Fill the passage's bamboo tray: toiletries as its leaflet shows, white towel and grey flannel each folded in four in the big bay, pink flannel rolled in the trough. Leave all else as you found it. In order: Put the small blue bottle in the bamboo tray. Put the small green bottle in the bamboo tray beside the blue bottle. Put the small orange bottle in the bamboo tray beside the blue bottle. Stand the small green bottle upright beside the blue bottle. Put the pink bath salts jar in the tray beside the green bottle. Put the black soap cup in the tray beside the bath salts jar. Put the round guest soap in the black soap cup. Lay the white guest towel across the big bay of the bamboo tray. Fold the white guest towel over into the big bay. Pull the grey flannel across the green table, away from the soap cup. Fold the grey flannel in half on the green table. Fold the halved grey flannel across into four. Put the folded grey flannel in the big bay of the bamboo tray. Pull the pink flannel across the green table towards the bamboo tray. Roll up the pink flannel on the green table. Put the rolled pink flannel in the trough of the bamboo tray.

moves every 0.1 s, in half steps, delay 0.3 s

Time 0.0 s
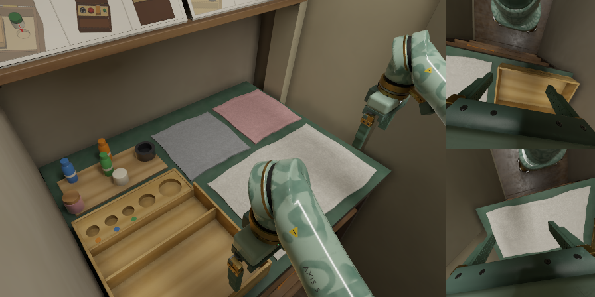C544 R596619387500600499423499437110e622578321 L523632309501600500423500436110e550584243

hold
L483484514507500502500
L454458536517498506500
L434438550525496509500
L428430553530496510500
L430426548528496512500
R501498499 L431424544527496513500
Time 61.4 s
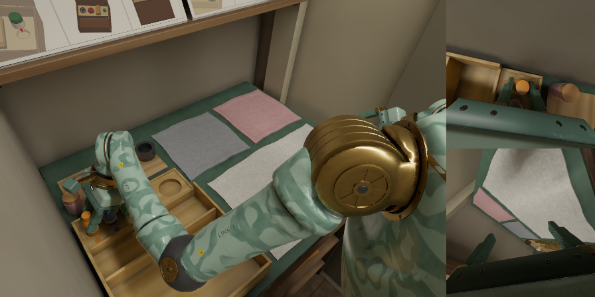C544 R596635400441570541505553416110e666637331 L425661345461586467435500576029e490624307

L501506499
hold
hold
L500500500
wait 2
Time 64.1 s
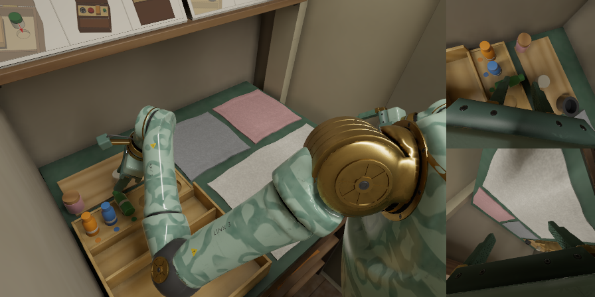C544 R596635400441570541505553416110e666637331 L441649372449586505495492600045e488621303

L508520520496556476500e486484508
L504516510488554476500e478478518
L500510503482552476500e470468529
L494506494475550477500
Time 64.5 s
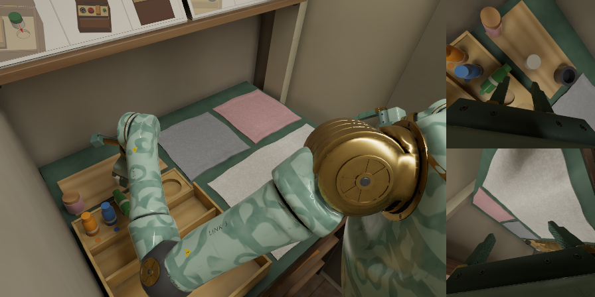C544 R596635400441570541505553416110e666637331 L444654379471593523533487593045e485617300

L489502486469546477500
L486498477464542477500
L482494473459538478500
L481490469458534479500
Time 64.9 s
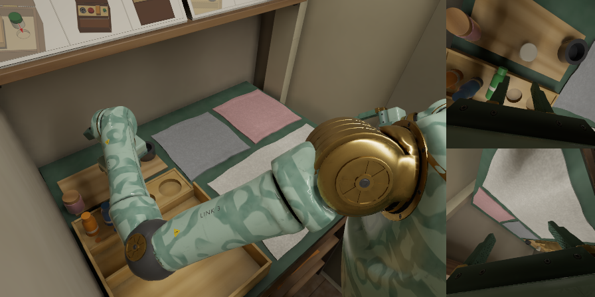C544 R596635400441570541505553416110e666637331 L443656379493598517561491579045e479611306

L479488467459530478500
L481486471465522481500
L489490483480512491500
L497496494
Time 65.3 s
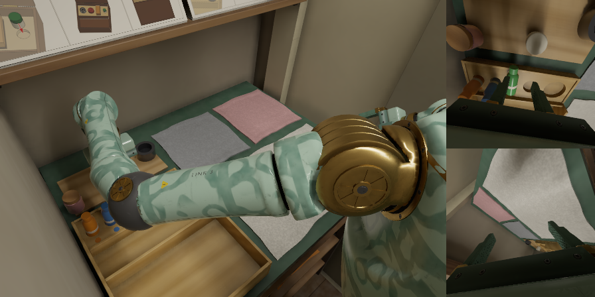C544 R596635400441570541505553416110e666637331 L440656373512598483582499557045e471598319

hold
hold
hold
hold
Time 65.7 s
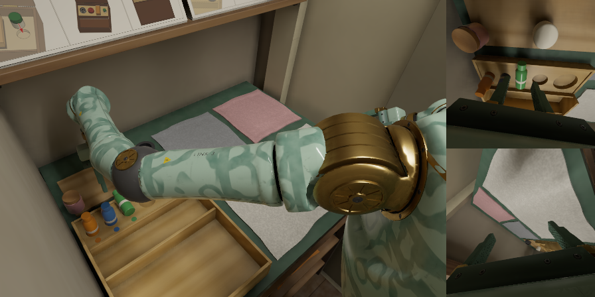C544 R596635400441570541505553416110e666637331 L437654370517594471586500551045e471593329

hold
L500500500
hold
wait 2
L507530490492492494505
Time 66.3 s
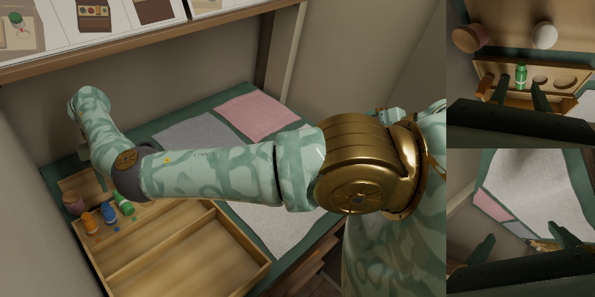C544 R596635400441570541505553416110e666637331 L437654370517594471586501551045e471593329

L514560483486484488500
L516566485487488490500
L512550486
L507526487
L503508494
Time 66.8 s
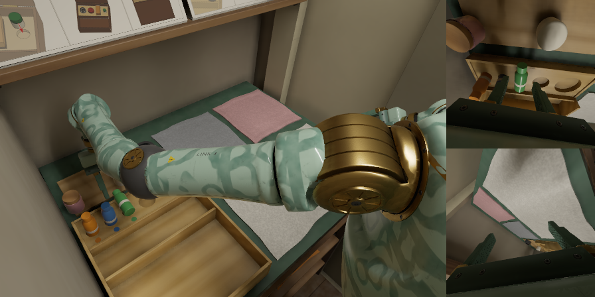C544 R596635400441570541505553416110e666637331 L439661369523592467583500556050e474596334

hold
hold
L500498500501500501470
hold
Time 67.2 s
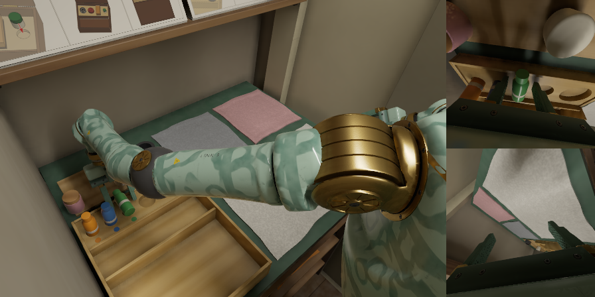C544 R596635400441570541505553416110e666637331 L440668366525590465582500557050e476599336

L500498500500500500500
L501500499
L501496499
L499476499504496507500
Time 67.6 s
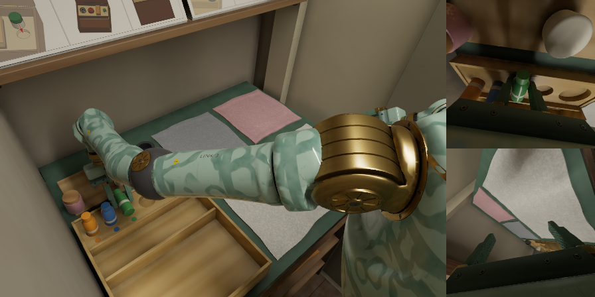C544 R596635400441570541505553416110e666637331 L440667367524591466582500557029e476599335

L496456501508490517500
L496450501512484527500e472476419
L496458504516480531500e482484420
L497474503511486523500
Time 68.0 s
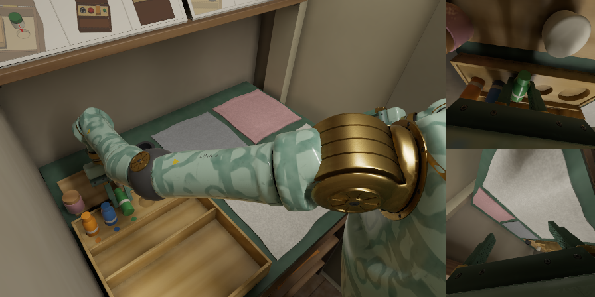C544 R596635401441570540505553415110e666637331 L440666367523591466582501558029e474599332

hold
hold
hold
hold
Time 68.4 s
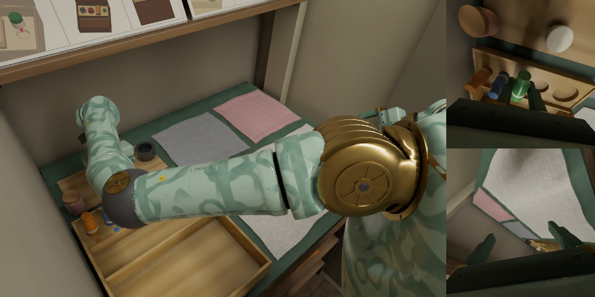C544 R596635400441570541505553416110e666637331 L439657367507597477573511567029e470595318

hold
hold
L500498497
L500496497
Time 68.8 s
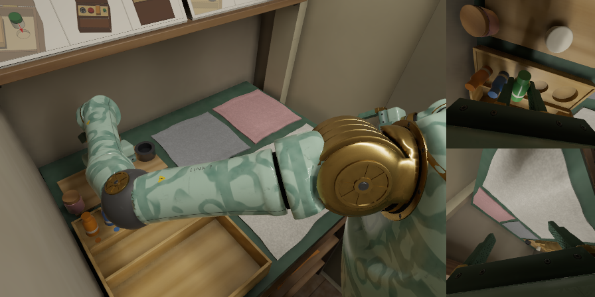C544 R596635400441570541505553416110e666637331 L439657367507597477573511567029e470595318

hold
hold
hold
Le506512500
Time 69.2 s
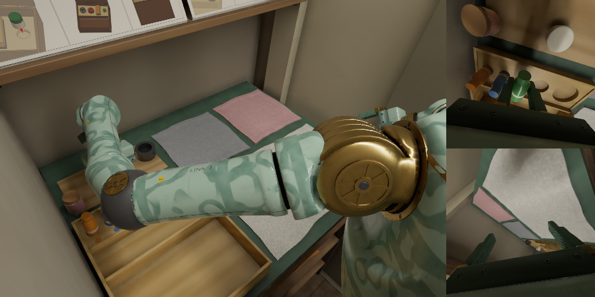C544 R596635400441570541505553416110e666637331 L439657367507597476573511567029e470595317

Le513530502
Le520542506
Le522544509
hold
hold
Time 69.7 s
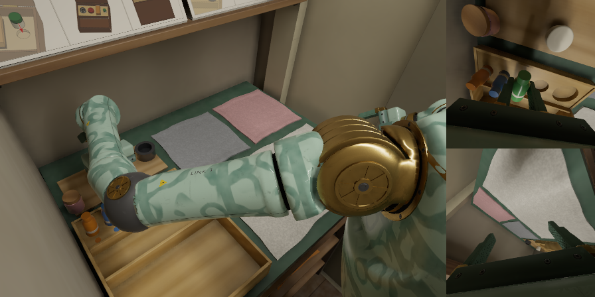C544 R596635400441570541505553416110e666637331 L439657367507597477573511567029e471597318

hold
L504494501517490514500e513528462
L508488500531480529500
L509482494536474535500
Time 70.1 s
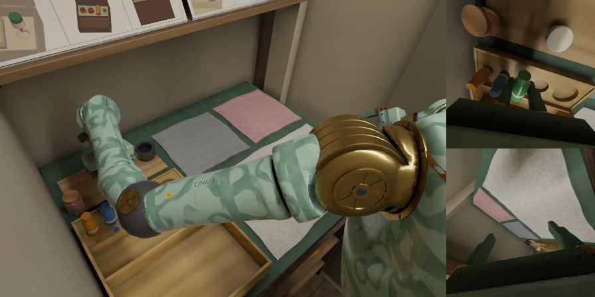C544 R596635400441570540505553416110e666637331 L439657367507597477573511567029e474603319

L507480496538472536500
L506480497535472536500
L506480497533470537500e556552451
L509476497530468537500e556548460
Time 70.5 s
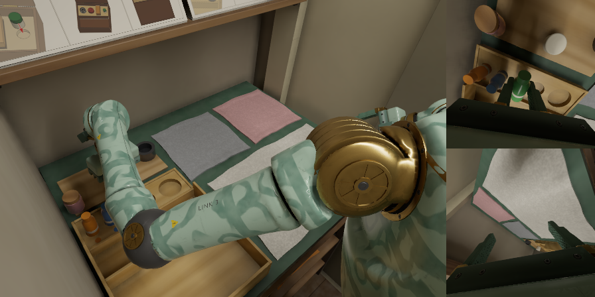C544 R596635400441570540505553416110e666637331 L440655367492600494563510577029e478611308

L510474496526466539500e550540471
L511474495515464538500e537532486
L514478495504464541500e530526508
L517488492489466541500
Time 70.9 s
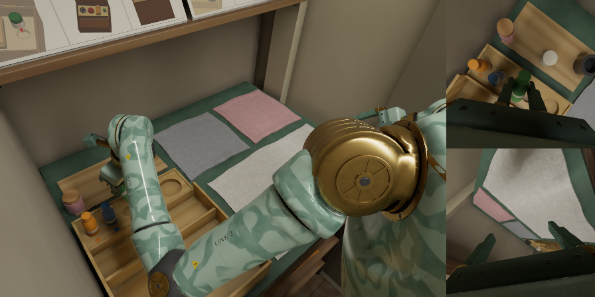C544 R596635400441570541505553416110e666637331 L441650367465593513542503591029e489621297

L520502489479470542500
L521520488488474545500
L523534486503478550500
L521534485520482547500
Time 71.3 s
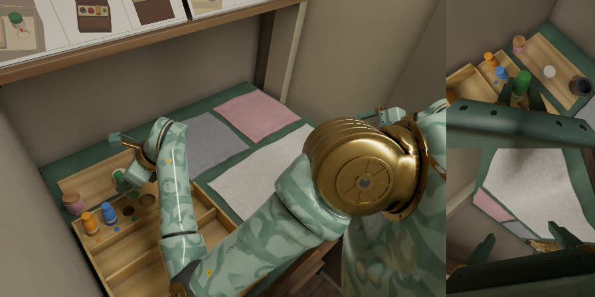C544 R596635400441570541505553416110e666637331 L444646365437578504517508598029e496627297

L519528488528486543500
L510516493519492526500
hold
hold
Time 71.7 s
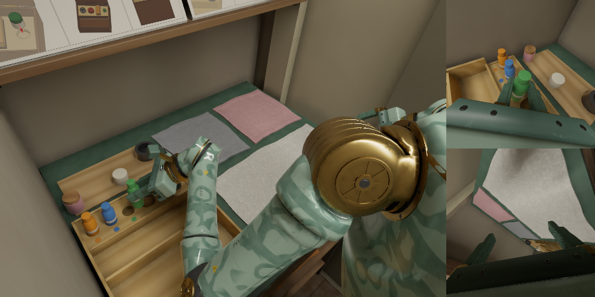C544 R596635400441570541505553416110e666637331 L449652362415552491495509599029e501630296

hold
L480502497502498484500
L461504494503498472500
L455504494503500466500
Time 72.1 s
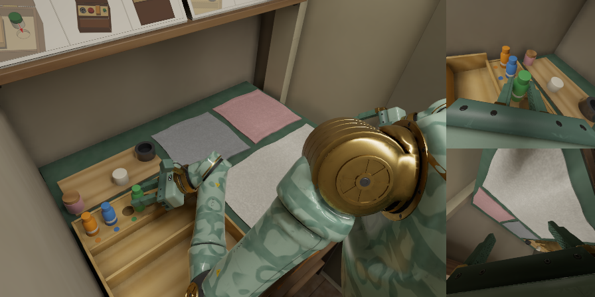C544 R596635400441570541505553416110e666637331 L450654362410543492491500600029e502631294

L462504495505500470500
L477502497503500480500
hold
hold
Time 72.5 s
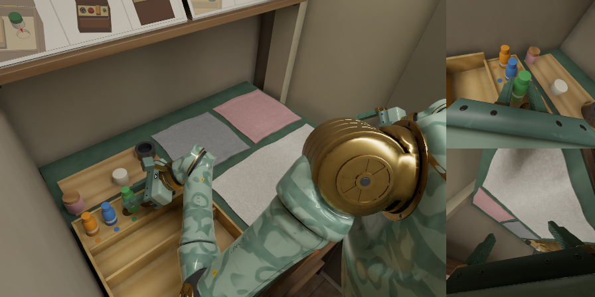C544 R596635400441570541505553416110e666637331 L444655361418557492490500600029e499629294

hold
L500502500
L501506501
L499506501
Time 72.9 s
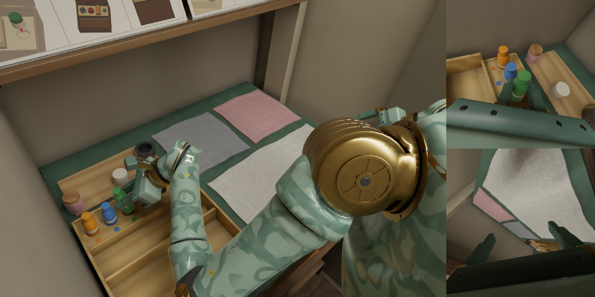C544 R596635400441570541505553416110e666637331 L441655360424564493490499600029e498628294

L494504500
L496502499500502506500
L499502499500500511500
L504502499498500516500
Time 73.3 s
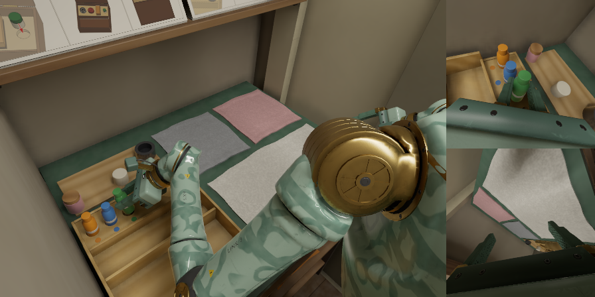C544 R596635400441570541505553416110e666637331 L441657361423564493490499600029e498628294

L508502500498500516500
L508500500498500518500
L508500500498500518500
L508502500498500516500
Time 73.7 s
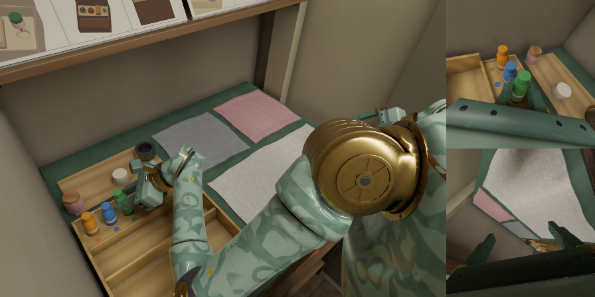C544 R596635400441570541505553416110e666637331 L441657361418557493491499600029e498627294

L506504500498500513500
L506506500500500511500
L506506500
L503512500
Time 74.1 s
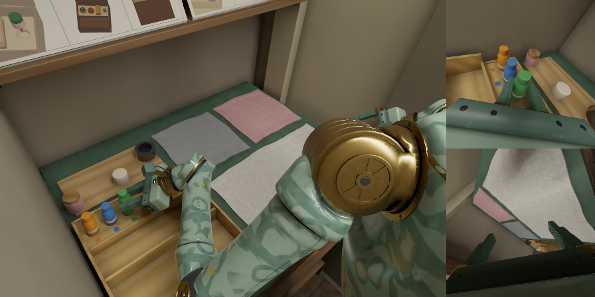C544 R596635400441570541505553416110e666637331 L442658361412547492491499600029e499628293

L501516499499500499500
L501514499
hold
L501502499
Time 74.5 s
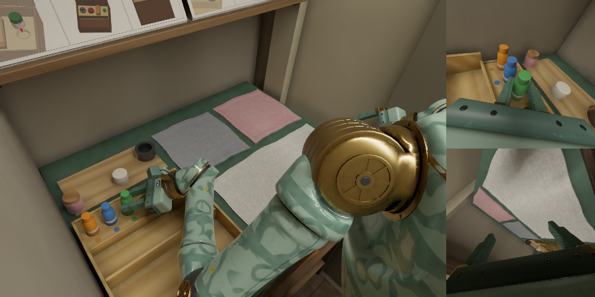C544 R596635400441570541505553416110e666637331 L443659361410543492491498600029e499629294

hold
hold
L501500499500500500516
hold
hold
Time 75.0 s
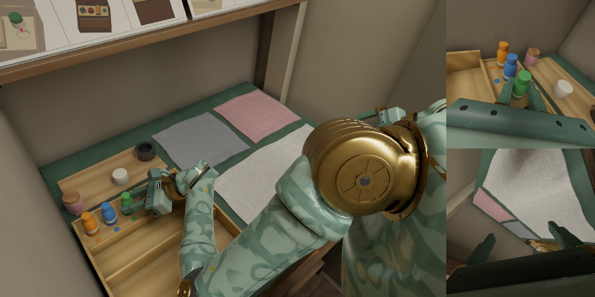C544 R596635400441570541505553416110e666637331 L443661361410543492491499600029e499629294

hold
L501498499
L514474500
L530446502
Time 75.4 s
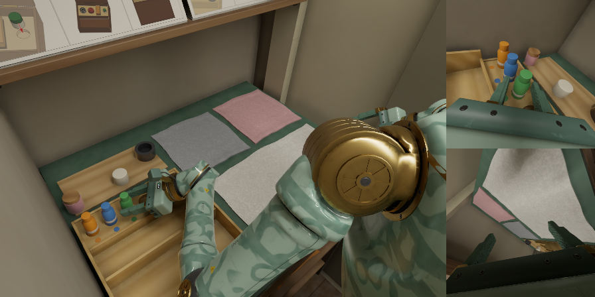C544 R596635400441570541505553416110e666637331 L443661361410542492491499600045e499629294

L534430503500498497500
L525430506500496494500
L486442511499490484500
L440456519499482473500
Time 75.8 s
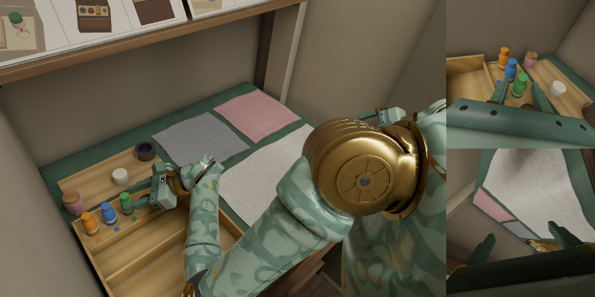C544 R596635400441570541505553416110e666637331 L447654361410543492491499600045e501630293

L412476524501476466500
L406492527505472465500
L412520521510474468500
L416548514516478471500
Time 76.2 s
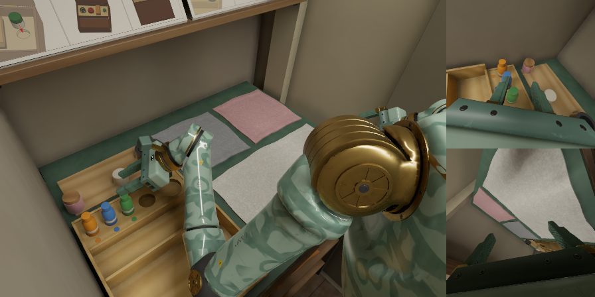C544 R596635400441570541505553416110e666637331 L441643364418555484482501598045e503633303

L415558507515480472500
L414552503512482472500
L439532500509488480500
hold
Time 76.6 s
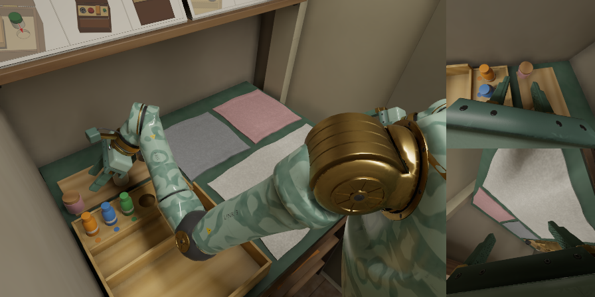C544 R596635400441570541505553416110e666637331 L424648368435572476466501594045e495628322

L499500499
L501498499501500501500
L499502499500500500518
L490526496500500500500
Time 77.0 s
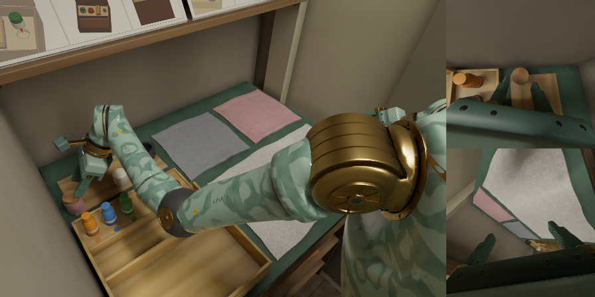C544 R596635400441570541505553416110e666637331 L412655369449582475457501590045e487619328

L479554490501500501500
L473560487
L475550488
L485530493
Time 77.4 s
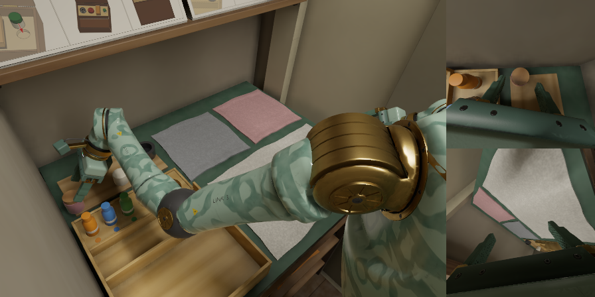C544 R596635400441570541505553416110e666637331 L410659368449582475457500590063e487619328

hold
hold
hold
L500500500500500500471
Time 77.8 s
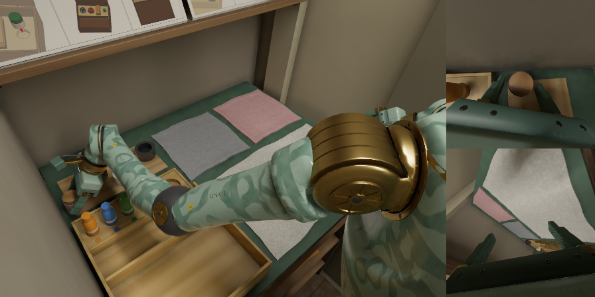C544 R596635400441570541505553416110e666637331 L406668366448582476457500590063e485616328

hold
hold
hold
L500496497
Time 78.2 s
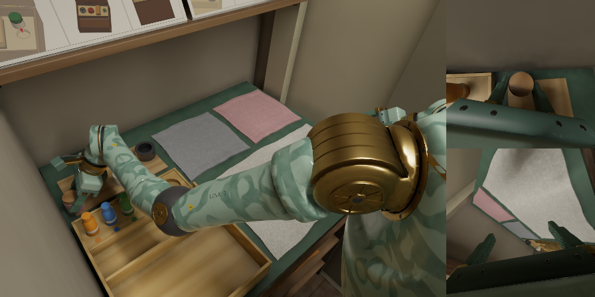C544 R596635400441570541505553416110e666637331 L406668366448582476457500590043e485616328

L501468499
L504434501
L524428519500504500500
L550446540500508500500
L573472558499510501500
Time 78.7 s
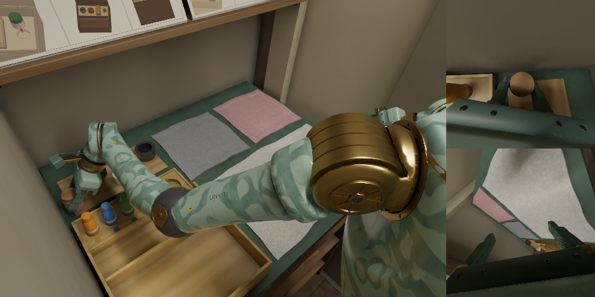C544 R596635400441570540505553416110e666637331 L406663366448582476457500590043e485617327

L584490564499512501500
L588498554503512503500
L590498538507514507500
L575500520518514522500
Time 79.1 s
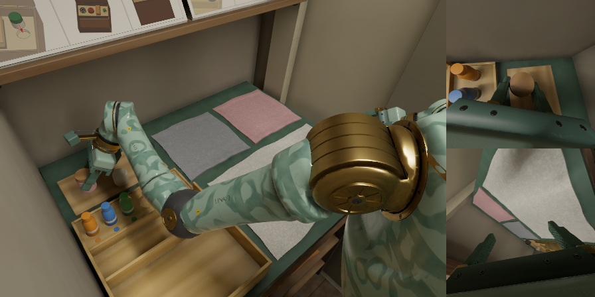C544 R596635400441570541505553416110e666637331 L418654375446582479463499593043e489620329

L555502505529514536500e523534403
L550502494535524527500
L555500485530538508500
L554498481512544483500
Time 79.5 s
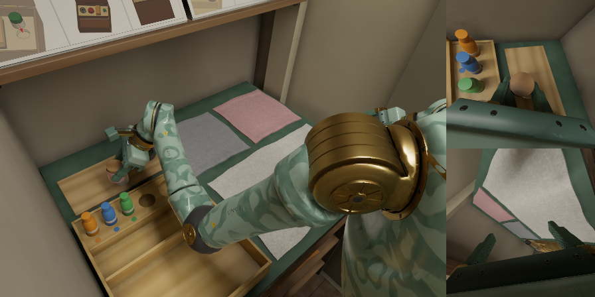C544 R596635400441570540505553415110e666637331 L434654382435576492473487595043e498629326

L546498481494542465500
L543500481478532454500
L549500475468520456500e481492527
L550498474466496480500e498504541
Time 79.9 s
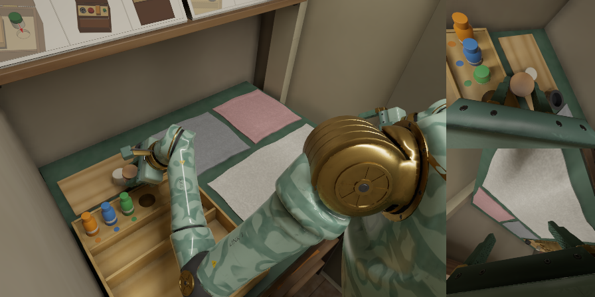C544 R596635400441570541505553416110e666637331 L445654379437575520498472596043e499630302

L549498475469472508500
L541514479478466524500
L530532485487470527500
L516530490493482518500
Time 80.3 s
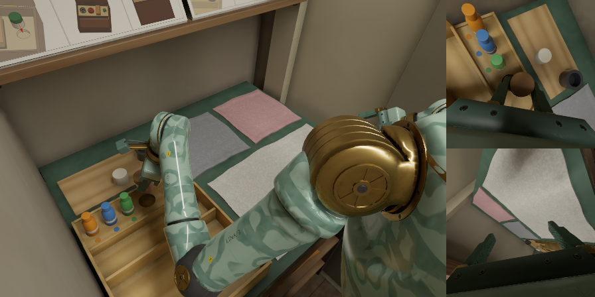C544 R596635400441570541505553416110e666637331 L454654374456590507500493600043e497629304

hold
L503502500
hold
hold
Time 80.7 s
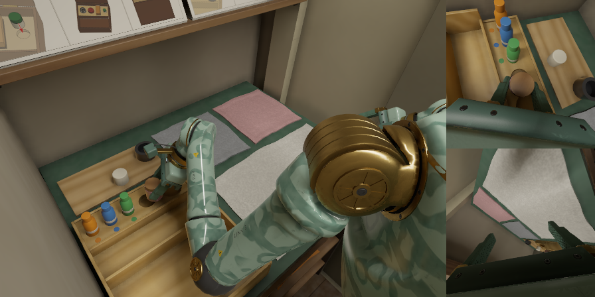C544 R596635400441570541505553416110e666637331 L460659371443582489482500598043e503634309

L500498500
hold
L499498501
hold
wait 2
